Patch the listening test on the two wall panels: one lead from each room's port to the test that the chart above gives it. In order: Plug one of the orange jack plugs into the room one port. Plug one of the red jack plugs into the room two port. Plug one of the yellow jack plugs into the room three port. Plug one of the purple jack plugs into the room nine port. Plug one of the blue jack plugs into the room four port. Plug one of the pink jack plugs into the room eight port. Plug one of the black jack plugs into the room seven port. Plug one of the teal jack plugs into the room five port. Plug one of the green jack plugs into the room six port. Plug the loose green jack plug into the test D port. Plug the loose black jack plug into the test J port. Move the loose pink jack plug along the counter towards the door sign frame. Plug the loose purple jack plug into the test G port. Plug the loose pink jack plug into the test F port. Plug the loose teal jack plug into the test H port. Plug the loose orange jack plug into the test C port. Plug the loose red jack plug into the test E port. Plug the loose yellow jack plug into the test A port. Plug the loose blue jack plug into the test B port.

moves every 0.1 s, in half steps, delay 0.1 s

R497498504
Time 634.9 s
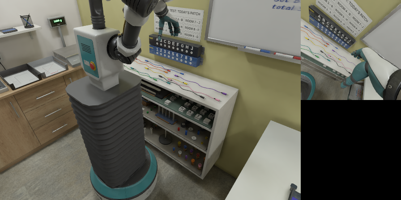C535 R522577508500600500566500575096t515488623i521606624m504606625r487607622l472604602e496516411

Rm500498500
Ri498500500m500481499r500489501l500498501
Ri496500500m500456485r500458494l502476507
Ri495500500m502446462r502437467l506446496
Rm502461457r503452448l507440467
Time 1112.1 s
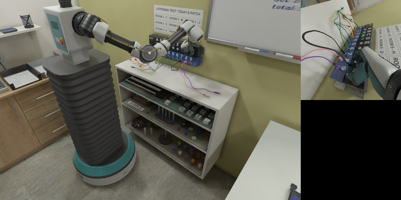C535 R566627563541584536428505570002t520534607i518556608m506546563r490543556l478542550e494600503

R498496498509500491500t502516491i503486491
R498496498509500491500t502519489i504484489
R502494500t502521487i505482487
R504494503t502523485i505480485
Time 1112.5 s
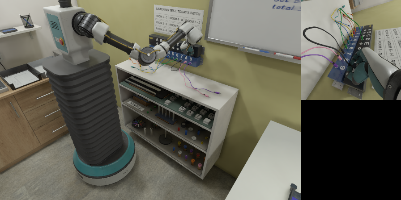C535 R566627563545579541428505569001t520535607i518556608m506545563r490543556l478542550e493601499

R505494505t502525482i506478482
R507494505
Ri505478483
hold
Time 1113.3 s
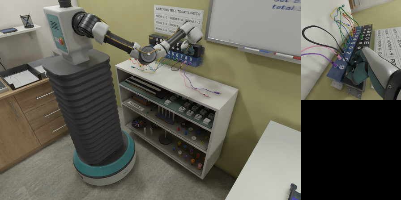C535 R567627564544579542427505568001t521535608i519556608m506545563r490543556l478542550e493601501

R500494500500488500500t499516490i503485490
R500496502t498515491i503486491
R499494504500500498500t498514491i502487491
Rt499513492i503488492
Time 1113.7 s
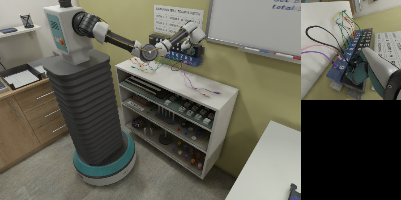C535 R567627564541580545422505563001t521535608i519556608m506545563r490543556l478542550e495599504

R499494504t498512492
Ri502488493
Rt498512493i502489493
hold
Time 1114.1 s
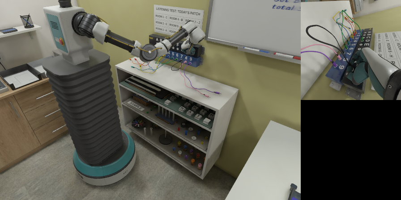C535 R567627565542579545423505563001t521534607i521556608m506545563r490543556l478542550e495599504

R497496504
Rt499512494i495491494
hold
Rt500509496i495494496
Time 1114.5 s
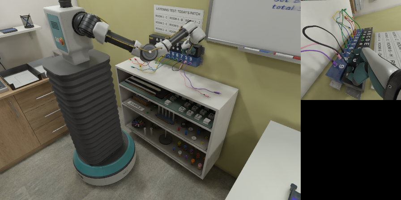C535 R568626565542579544423505563001t519533607i526554607m506545563r490543556l478542550e495599504

Rt500503498i497498498
Rt500499500i501501500
Rt500496501i503502500
Rt500496501i503502499
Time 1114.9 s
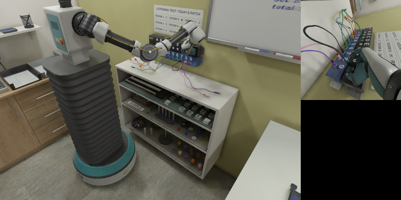C535 R567627565542579545423505563002t520533607i526556608m506545563r490543556l478542550e495599504

Rt500497500
Rt499499499i499504500m500499503r500498502l500498502
Rt499502499i495504501m500499506r500499503l500499503
R494496497t498503499i493503501m500500506r500498507l501498506
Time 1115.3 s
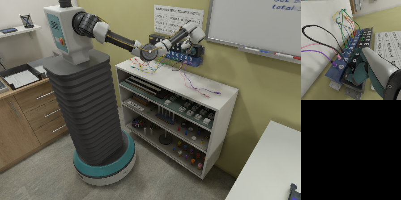C535 R567627565542579545423505563007t519529607i526559607m506544565r490542557l478541552e495599505

Ri494501501m500500506l501499503
R494496497i497501500m500500505r500500503
R493498495498500502500t500501500r500500502l500500502
R489502490495500503500i499495500m500500503r500499503l500499504
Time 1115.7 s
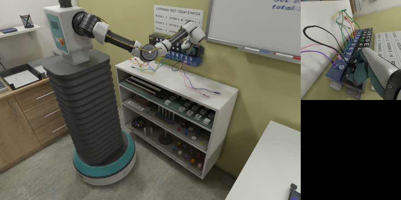C535 R567627565541579545423505563006t517532606i520562608m506544572r490541563l478540556e495599504

R488504486t500500501i499495500r500499503
R486504486t500499500i499495500
Rt500500499i500495500
Ri501495500
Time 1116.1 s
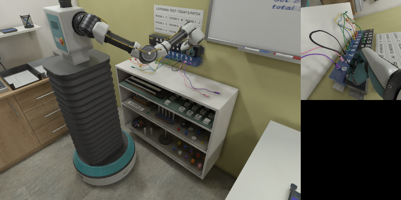C535 R565628562540581543422505563003t517531607i518556608m506544574r490540566l478539560e494600501

Rt500501500i500499499
R498496502t500504499i500498498m500500499r500500499l501501499
R499496504t501507498i501495497m500500497r500500497l501501497
R501494506t501508497i502493497
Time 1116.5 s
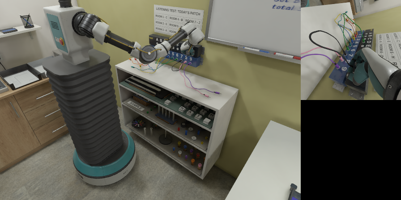C535 R565628562540581543422505563000t518534606i519553607m507544574r490540566l479539559e494600501

R503494510t500507497i501493497m500500497r500500497l501500497
R504492513t500507497m500500497r500500497
R506494515t499507497m500500497r500500497l500500498
R508494517m500500497r500500497l500500498
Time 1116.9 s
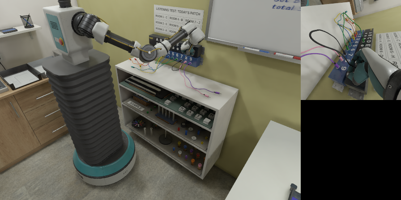C535 R566628563540581543423505563000t519536605i519552607m507544570r490540562l479540555e494599503

R506494515m500500497r500501497l500500498
hold
Rm500500497r500501498l500501498
hold
R505494511
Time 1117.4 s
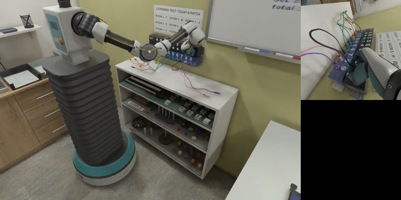C535 R566628563540581543422505563000t519536605i519552607m507544565r490541558l479540552e495599505

R499494504m500501498r500501499l500501499
R496494499
R494496499t499504498i500497498m500500501r500500501l500500501
Rt499499501i499505500m500497504l501498505
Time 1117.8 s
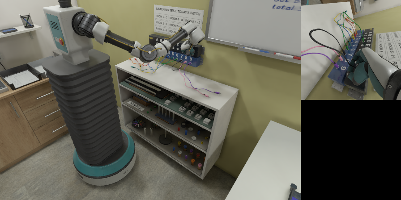C535 R566628563540581543422505563000t519536605i519552607m507545563r490542557l478541551e494599503

Rt499496501i499510501m499499509r500499506
Rt499495501i499510501m499500508l501499506
Rt499496501
Rt500499500i500502500m500500502r500500502l500500502
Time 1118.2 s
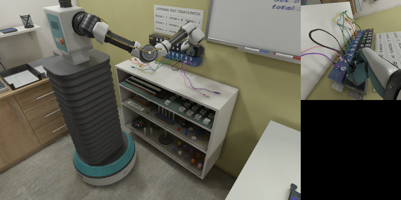C535 R566628564540581543422505563006t518531606i518562608m506543572r490540563l479539558e494600503

Rm500500502r500500502l500500501
R496492497r500500502
R491476493r500500502
R488460484498502500500
R497462463494514501500
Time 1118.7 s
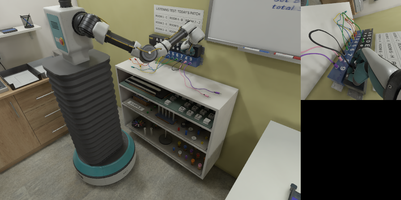C535 R565626563540581543423505563007t518531606i518563608m506543574r490540565l479539559e494599502

R514472443488528502500t500499500
R528486431486540502500
R538498431484550502500
R541510435486556500500
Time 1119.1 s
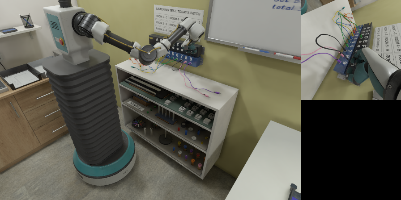C535 R569621552546584528436510576008t518530606i518563608m506543574r490540566l479539559e494598492

R540520443488558498500
R537530449492558497500
R537538455497560495500
R535546454499560494500
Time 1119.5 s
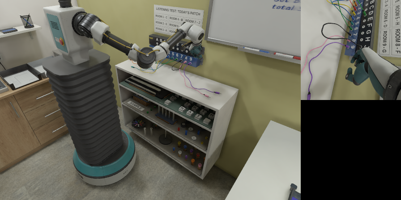C535 R578626537552585499473517595008t518530606i518563608m506543574r490540566l479539559e492599486

R531554454501558492500
R527560449503558490500
R524564445506558489500
R517568438510558487500
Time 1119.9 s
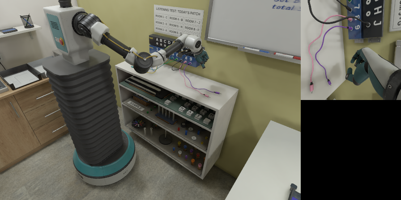C535 R586638526551583477517517597008t518530606i518563608m506543574r490540566l479539559e488605483

R510572431512556486500
R500570423512552486500
R494564425512548487500
R491554434512538489500
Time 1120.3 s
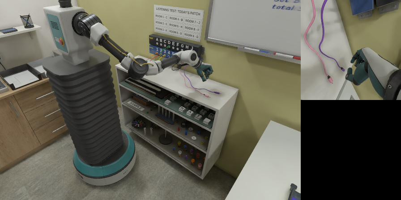C535 R589653510546581463556506582008t518530606i518563608m506543574r490540566l479539559e481611477

R489546446509528491500
R491538462507520493500
R493530479505512497500
R495518491
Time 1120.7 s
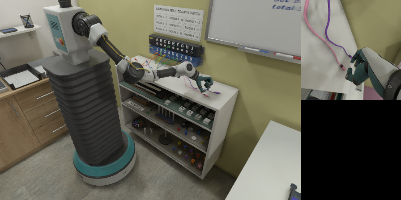C535 R588664498542581459574496567008t518530606i518563608m506543574r490540566l479539559e476615473

R498510498
R498502502
hold
hold
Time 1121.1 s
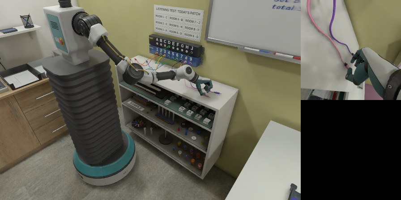C535 R587667497541581459575495566008t518530606i518563608m506543574r490540566l479539559e475616475

hold
R504508499498504498500
R510518499498506498500
R508520501
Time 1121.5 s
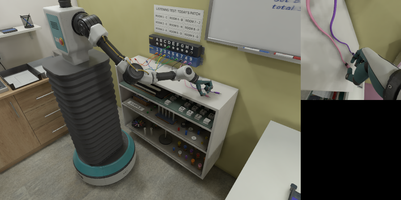C535 R588669496541581458576495565008t518530606i518563608m506543574r490540566l479539559e475617476

R502514502
R496510501
R496506501i499500500
R496506499t501500501
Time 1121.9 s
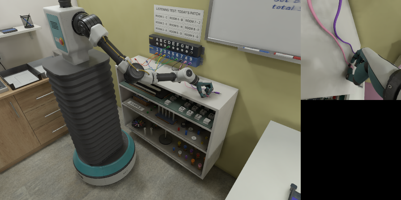C535 R589672497541580457577495564008t517530606i518563608m506543574r490540566l479539559e476618480

hold
Ri500501500
Rt501504501i500495500
hold
hold
